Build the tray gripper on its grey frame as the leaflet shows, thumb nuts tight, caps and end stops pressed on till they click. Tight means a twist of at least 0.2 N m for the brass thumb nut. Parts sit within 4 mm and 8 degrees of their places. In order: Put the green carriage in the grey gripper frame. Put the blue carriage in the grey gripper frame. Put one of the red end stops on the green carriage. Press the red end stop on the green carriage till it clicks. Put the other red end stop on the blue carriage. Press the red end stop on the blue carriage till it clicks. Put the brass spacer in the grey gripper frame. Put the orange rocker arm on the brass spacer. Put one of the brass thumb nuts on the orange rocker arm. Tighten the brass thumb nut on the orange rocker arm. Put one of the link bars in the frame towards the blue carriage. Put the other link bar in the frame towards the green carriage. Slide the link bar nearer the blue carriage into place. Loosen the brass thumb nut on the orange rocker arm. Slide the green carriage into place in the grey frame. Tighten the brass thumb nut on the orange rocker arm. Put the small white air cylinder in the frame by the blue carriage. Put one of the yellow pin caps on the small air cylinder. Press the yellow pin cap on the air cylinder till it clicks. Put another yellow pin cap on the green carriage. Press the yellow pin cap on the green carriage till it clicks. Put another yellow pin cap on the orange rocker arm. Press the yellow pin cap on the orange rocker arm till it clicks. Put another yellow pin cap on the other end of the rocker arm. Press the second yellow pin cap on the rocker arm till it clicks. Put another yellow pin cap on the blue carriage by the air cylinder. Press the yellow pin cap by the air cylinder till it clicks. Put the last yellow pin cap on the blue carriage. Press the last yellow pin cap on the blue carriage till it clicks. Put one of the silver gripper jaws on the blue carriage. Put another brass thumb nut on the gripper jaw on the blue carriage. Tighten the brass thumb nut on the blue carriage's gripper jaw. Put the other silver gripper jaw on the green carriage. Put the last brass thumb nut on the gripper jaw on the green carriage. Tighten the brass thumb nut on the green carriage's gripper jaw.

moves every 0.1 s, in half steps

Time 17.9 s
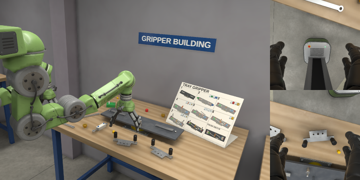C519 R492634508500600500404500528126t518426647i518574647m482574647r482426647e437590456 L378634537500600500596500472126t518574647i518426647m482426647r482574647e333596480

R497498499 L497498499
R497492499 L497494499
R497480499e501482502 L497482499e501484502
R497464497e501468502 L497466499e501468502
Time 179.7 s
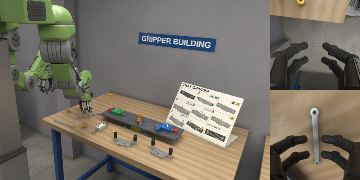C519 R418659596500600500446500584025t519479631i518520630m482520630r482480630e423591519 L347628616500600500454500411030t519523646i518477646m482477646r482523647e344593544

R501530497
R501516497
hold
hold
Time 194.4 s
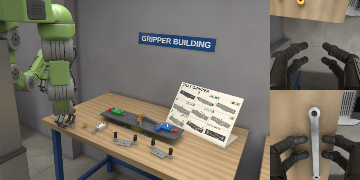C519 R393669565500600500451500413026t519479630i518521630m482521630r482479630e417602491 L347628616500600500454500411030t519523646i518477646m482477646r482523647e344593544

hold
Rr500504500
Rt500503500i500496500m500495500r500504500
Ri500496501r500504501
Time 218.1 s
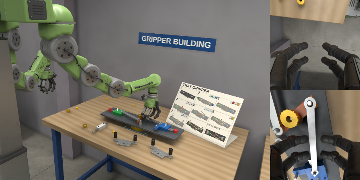C519 R530648562500600501572500569022t519481631i518519630m482518630r482480630e474581508 L347628616500600500454500411030t519523646i518477646m482477646r482523647e344593544

R494420481500492500500
R488412462500484500500
R481424434500482500500
R476446412498480501500
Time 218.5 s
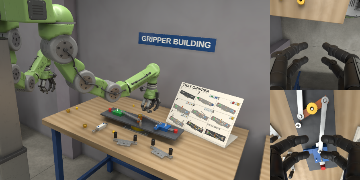C519 R527631552501600502564498577023t519481631i518519630m482519630r482480630e471585502 L347628616500600500454500411030t519523646i518477646m482477646r482523647e344593544

R472468399496480502500
R473482394496480502500
R472494392497480503500
R472500392497480503500
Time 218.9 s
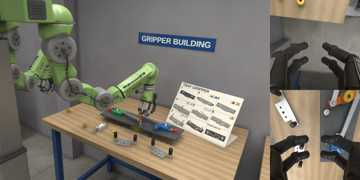C519 R521628530500600502552499585023t519481631i518519630m482519630r482480630e462591489 L347628616500600500454500411030t519523646i518477646m482477646r482523647e344593544

R470502393496482502500
R473500401498482501500
R480500422498486501500
R486502445496490502500
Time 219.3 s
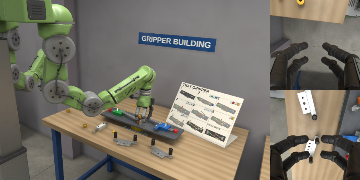C519 R516628511500600501542499591023t519481631i518519630m482519630r482480630e453592477 L347628616500600500454500411030t519523646i518477646m482477646r482523647e344593544

R493502473
hold
R499500498
hold
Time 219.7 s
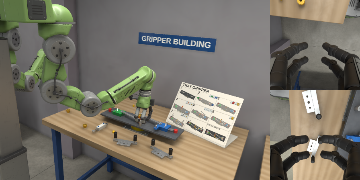C519 R516628510500600500541500591023t519481631i518519630m482519630r482480630e452592476 L347628616500600500454500411030t519523646i518477646m482477646r482523647e344593544

B500499500
B503492500
B507480500
B512466500
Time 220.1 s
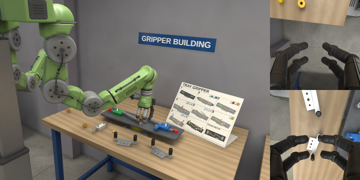C519 R519627509501600500541500591023t519481631i518519630m482519630r482480630e455592475 L351629615501600500454500411030t519523646i518477646m482477646r482523647e348593543

B516455500
B518449500
B518449499
B516453499
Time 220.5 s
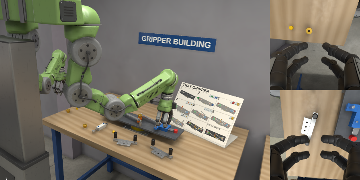C519 R545629502499600500541501591023t519481631i518519630m482519630r482480630e477592470 L377628609499600500454500411030t519523646i518477646m482477646r482523647e369593538

B513462500
B508476500
B503491500
hold
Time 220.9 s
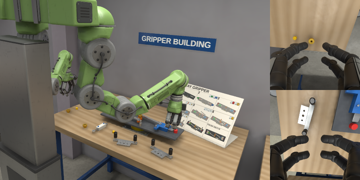C519 R553628500499600500541500591023t519481631i518519630m482519630r482480630e488592467 L385628607500600500454500411030t519523646i518477646m482477646r482523647e381593535

hold
hold
hold
hold
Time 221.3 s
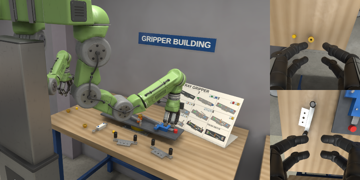C519 R551628501500600500541500591023t519481631i518519630m482519630r482480630e488592467 L383628607500600500454500411030t519523646i518477646m482477646r482523647e380593535

hold
hold
hold
hold
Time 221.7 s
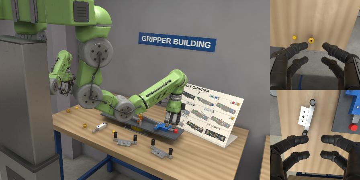C519 R552628500500600500541500591023t519481631i518519630m482519630r482480630e488592467 L384628607500600500454500411030t519523646i518477646m482477646r482523647e381593535

L513500495500516500500t500498500i500502500m500502500r500497500
L534500488500536500500i500503499m500503499r500497499
L551498483500552500500t500494498i500509497m500509497r500491497
L559496480500562500500t500499500i500500501m500500501r500499500
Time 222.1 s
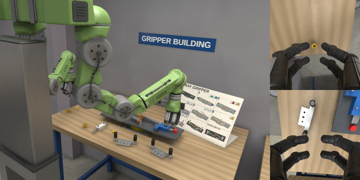C519 R552628501500600500541500591023t519481631i518519630m482519630r482480630e488592467 L392628605500600500430500428021t519519646i518482645m482482645r482518645e382593534

L562498478500566500500t500496499i500506499m500506499r500494499
L562500478499566498500t500501501i500498502m500498502r500502502
L562500478499568498500t500498500i500505499m500504499r500496500
L562498478500568500500t500501501i500498501m500498501r500503501
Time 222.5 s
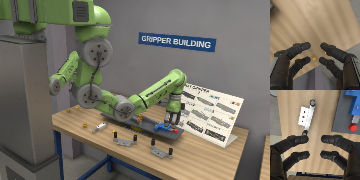C519 R552628501500600500541500591023t519481631i518519630m482519630r482480630e488592467 L406628600499600500404499471019t519518646i518484646m482483646r482516646e386592531

L562498478500568500500
L562500478499568498500
L561500479499568498500
L561498479499566498500i500499500
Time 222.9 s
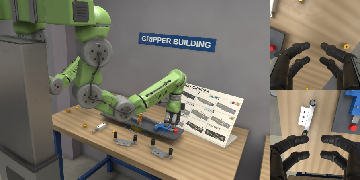C519 R552628501500600500541500591023t519481631i518519630m482519630r482480630e488592467 L420628596499600500402499522021t519519647i518482647m482481647r482519646e389590529

L562498478499566498500
L562498478502568499500
L562498478502568499500
L562498478499566498500
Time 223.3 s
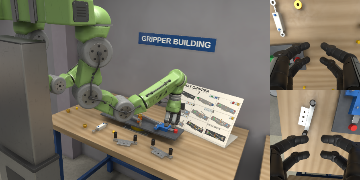C519 R552628501500600500541500591023t519481631i518519630m482519630r482480630e488592467 L434628591499600500426499567022t519519647i518481647m482481647r482519646e393588529

L561498479499566498500
L561498481499568498500
L561500479499566498500
L561498479500566500500
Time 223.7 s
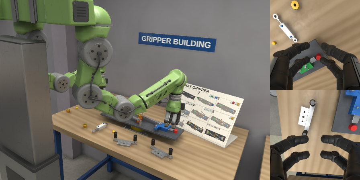C519 R552628501500600500541500591023t519481631i518519630m482519630r482480630e488592467 L447628587499600500467500594022t519519647i518481647m482481647r482519646e398586530

L561498479500568500500
L562498478501568497500
L562500478501566497500
L561498479499566498500
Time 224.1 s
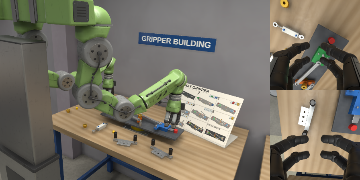C519 R552628501500600500541500591023t519481631i518519630m482519630r482480630e488592467 L461628583499600500518500598022t519519647i518481647m482481647r482519646e405583531

L561498479499566498500
L561498479499568498500
L561498479501568497500
L561498481501566497500
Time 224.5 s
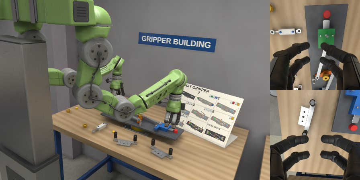C519 R552628501500600500541500591023t519481631i518519630m482519630r482480630e488592467 L475628578499600500564500577022t519519647i518481647m482481647r482519646e413579533

L561498479499566498500
L561498479499568498500
L559498480501568497500
L559498480501566497500
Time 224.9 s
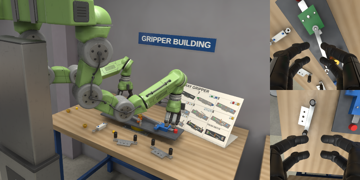C519 R552628501500600500541500591023t519481631i518519630m482519630r482480630e488592467 L489628574499600500593501536022t519519647i518481647m482481647r482519646e422575534

L561500479501566497500
L561502479499568498500
Re503502501 L559502481499566498500e547450504
L561502481501566497500e549460503
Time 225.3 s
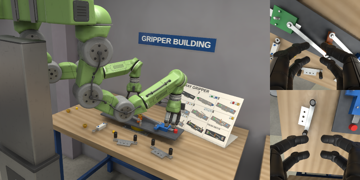C519 R552628501500600500541500591023t519481631i518519630m482519630r482480630e488592467 L503629570499600500599501487022t519519647i518481647m482481647r482519646e433567535

L557506480501564497500e548480501
Re503500501 L549514482501560497500e545494503
L534516488501544497500
L515518494499528498500
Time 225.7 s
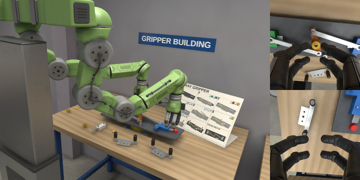C519 R552628500500600500541500591023t519481631i518519630m482519630r482480630e488592467 L513633566499600500587501450022t519519647i518481647m482481647r482519646e442563535

L502512499499514498500
hold
hold
hold
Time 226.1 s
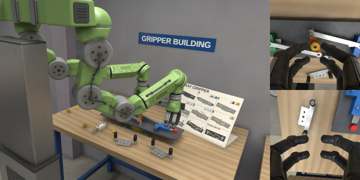C519 R552628501500600500541500591023t519481631i518519630m482519630r482480630e488592467 L513634566500600500585500447022t519519647i518481647m482481647r482519646e443563535

hold
hold
L496498500
L494498500
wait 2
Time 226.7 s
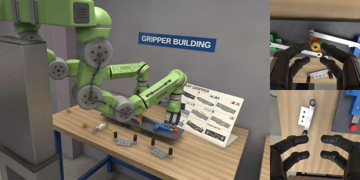C519 R552628501500600500541500591023t519481631i518519630m482519630r482480630e488592467 L513634567500600500585500447022t519519647i518481647m482481647r482519646e442564535

hold
L497516497
L496532495
L496538495
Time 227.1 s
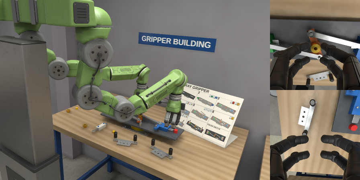C519 R552628500500600500541500591023t519481631i518519630m482519630r482480630e488592467 L513638566499600500585500447022t519519647i518481647m482481647r482519646e442565535

L497534499501502497500
L497528499
L497518499
L497506499
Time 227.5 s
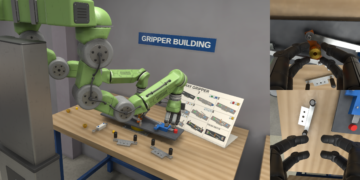C519 R552628501500600500541500591023t519481631i518519630m482519630r482480630e488592467 L513644566500600500584500446022t519519647i518481647m482481647r482519646e443568535

hold
hold
L497498497t500495500i500505500m500505500r500496500
L497500497500492500500
L497498497500454500500t500495500i500505500m500505500r500496500
